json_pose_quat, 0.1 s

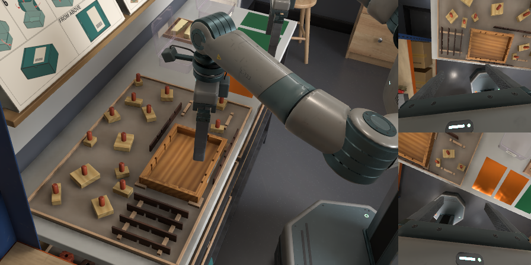R 481 -200 262, 0 0 -100, 0 -100 0, 128. L 659 298 282, 0 0 -100, 0 -100 0, 128. Base. Camera 651 1049 953, 1 -75 -66, -99 -9 8
{"right": {"position": [0.481, -0.200, 0.262], "rotation": [0.002, 1.000, 0.000, -0.001], "gripper": 0.128}, "left": {"position": [0.659, 0.298, 0.282], "rotation": [0.002, 1.000, 0.001, 0.000], "gripper": 0.128}, "base": [0.000, 0.000, 0.000]}

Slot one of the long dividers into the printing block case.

{"right": {"position": [0.482, -0.201, 0.261], "rotation": [0.000, 1.000, 0.000, -0.001]}, "left": {"position": [0.660, 0.297, 0.282], "rotation": [0.000, 1.000, 0.001, -0.001]}, "base": [0.006, -0.001, -0.073]}
